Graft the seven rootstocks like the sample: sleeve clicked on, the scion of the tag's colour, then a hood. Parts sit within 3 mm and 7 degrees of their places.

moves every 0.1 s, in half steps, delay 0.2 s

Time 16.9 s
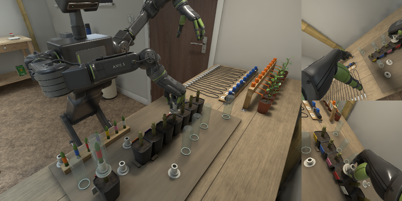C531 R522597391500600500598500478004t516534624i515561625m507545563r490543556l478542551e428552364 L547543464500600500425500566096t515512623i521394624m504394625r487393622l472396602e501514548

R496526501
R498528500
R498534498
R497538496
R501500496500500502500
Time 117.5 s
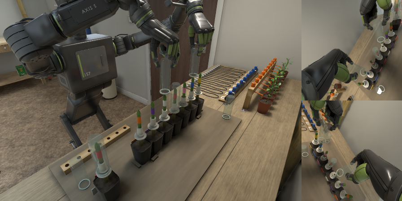C531 R512549379500600500598500479019t515523624i515570626m507543567r490541559l479541554e417525366 L545548416501600500471500596019t515478625i515430626m506456566r490458559l479460554e527536505

R498576498 L498576500
R498568500 L498568500500498500500
R496554501e496522488 L496552501
R496540501e497514492 L494538501
R496526501 L496526501
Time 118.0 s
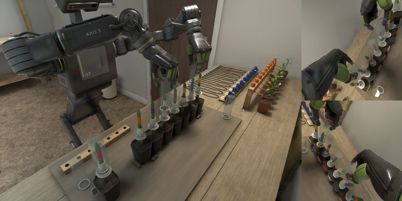C531 R512567379500600500597500478019t515523624i515570626m507543567r490541559l479541554e416533361 L545566415501600501471500596019t515478625i515430626m506456566r490458559l479460554e529545509

R496518501 L498518500
R496512499 L498512500
R496508499 L496508501
hold
hold
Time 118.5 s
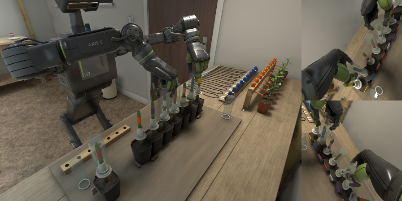C531 R512576379500600500598500478019t515523624i515570626m507543567r490541559l479541554e415536360 L545575415501600501470500595019t515478625i515430626m506456566r490458559l479460554e530549511

hold
R498500500 L498498498
hold
hold
R496496501t501503499i500497499 L496496501t500496499i500504499
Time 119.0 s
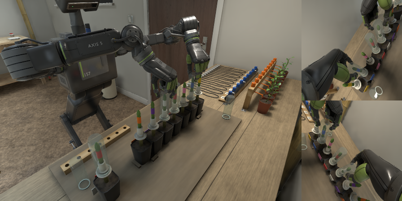C531 R512577379500600500598500478019t515523624i515570626m507543567r490541559l479541554e415536360 L545576415501600501470500595019t515478625i515431626m506456566r490458559l479460554e530549511

R498494500t501500500i500500501 L496492501t501500500i500501500
R498482500t500498500i500502500 L498482500t500502500i500498500
R496468499t499496500i500504500 L496472501t500504500i500496500e497482494
R492448497t499493500i500507499m500500502r500500502l500499501 L495454505500498498500t500508500i501491500m500500502r500500502l500500502
R485436494t500495500m500500504l500498503 L492440515500494498500t500506500i500493500m500500505l500501503
R465448483m500500505l500499504 L487446536500488500500t500503500m500500506l501502503
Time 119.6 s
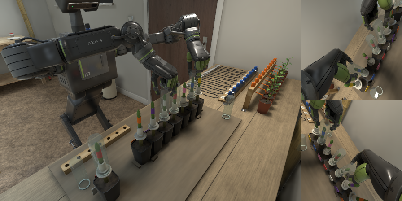C531 R512574379499600500598501478022t515521624i515572626m507543567r490541559l479541554e415535360 L545573415501600501470500595022t515480625i515428626m506456566r490458559l479460554e529547511

R443470470i500501500m500500505r500500502l501499504e450490479 L484466555500484500500m500500505r500500502l501501503
R423494459r500500502e429502468 L481492563500482500500t500499500m500500503r500500502
R410512450l500500502e416514464 L479516562502482500500i500501500m500500502l500500502
R405526447r500500502l500500501 L481550553502484502500r500500502l500500502
R410532448 L488574540500488500500r500500502
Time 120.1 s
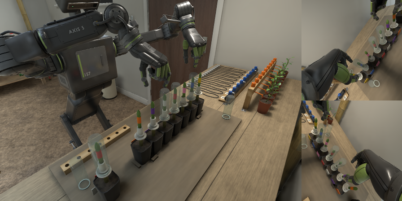C531 R501563373500600500598500478030t515516624i515578625m506543573r490541563l479539558e405532356 L542563426502600500459501591031t515485625i515422626m506456573r490459562l479461558e528543519

R414534450r500500502 L492590527500490500500
R412536450500498502500r500499501 L494596517500492500500r500501501
R412538452r500499501 L495594509r500501501e497530519
R414542452r500499501 L497590505500496500500e498526512
R419550455 L496580503r500501501e499522506
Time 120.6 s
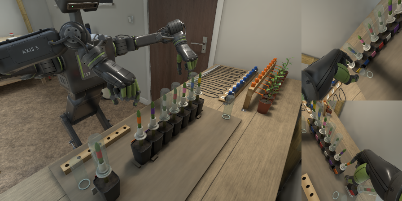C531 R477572359500600500598500478030t515515624i515578625m506543574r490541565l479539559e380541348 L539583436501600500449500586030t515484625i515422626m506456574r490459565l479461559e526552532

R426560460 L498564502500498500500
R441574468 L498544502r500500501
R458584478 L498528500
R478582489e475522506 L500514500
R492570497
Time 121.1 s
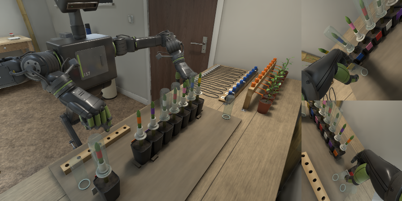C531 R456588347500600501598501479030t515515624i515578625m506543574r490540566l479539559e358552349 L538603437501600501448500585030t515484625i515422626m506456574r490460566l479461559e526558535

R500548502
R500530502
R498514502
hold
hold
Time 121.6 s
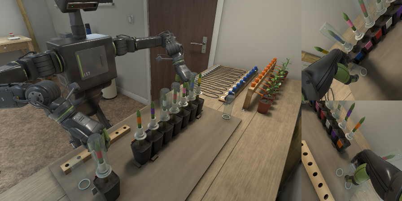C531 R454605345499600501598501479030t515515624i515578625m506543574r490540566l479539559e354556350 L539605437501600501447500585030t515484625i515422626m506456574r490460566l479461560e526559534

hold
L498498502
hold
R502498502
R504498501
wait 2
